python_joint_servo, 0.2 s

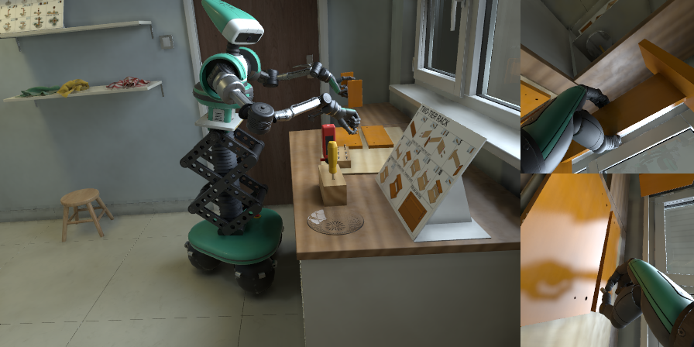R joints 61 45 -62 103 37 -49 -18, 618 -122 806, 55 -26 -79, 42 91 -1, 0, tips 18 37 106, 19 54 108, 7 44 67, -10 42 60, -22 40 54. L joints 48 63 -37 114 30 -65 -128, 635 338 944, 99 15 1, -1 -1 100, 54, tips 15 -12 124, 24 -81 126, 7 -81 126, -10 -43 56, -22 -42 51. Torso joints 187. Base. Camera 501 -1820 1291, -18 92 -36, 98 16 -9
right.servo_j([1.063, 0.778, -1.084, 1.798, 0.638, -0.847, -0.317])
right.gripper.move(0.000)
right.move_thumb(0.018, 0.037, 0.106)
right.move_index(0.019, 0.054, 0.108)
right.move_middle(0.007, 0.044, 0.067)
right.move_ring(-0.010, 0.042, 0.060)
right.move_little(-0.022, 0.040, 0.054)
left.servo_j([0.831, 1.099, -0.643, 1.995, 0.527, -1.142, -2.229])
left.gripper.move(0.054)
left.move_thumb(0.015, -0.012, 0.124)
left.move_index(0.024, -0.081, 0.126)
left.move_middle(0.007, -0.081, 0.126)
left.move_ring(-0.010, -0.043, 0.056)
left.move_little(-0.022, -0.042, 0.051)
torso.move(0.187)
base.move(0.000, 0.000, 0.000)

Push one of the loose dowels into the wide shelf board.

right.servo_j([1.033, 0.793, -1.046, 1.816, 0.642, -0.862, -0.225])
right.move_thumb(0.018, 0.040, 0.105)
right.move_index(0.019, 0.052, 0.107)
right.move_ring(-0.010, 0.042, 0.059)
left.servo_j([0.832, 1.099, -0.642, 1.997, 0.527, -1.145, -2.230])
left.gripper.move(0.039)
left.move_thumb(0.017, -0.041, 0.119)
left.move_index(0.022, -0.064, 0.123)
left.move_middle(0.006, -0.065, 0.122)
left.move_ring(-0.011, -0.042, 0.056)
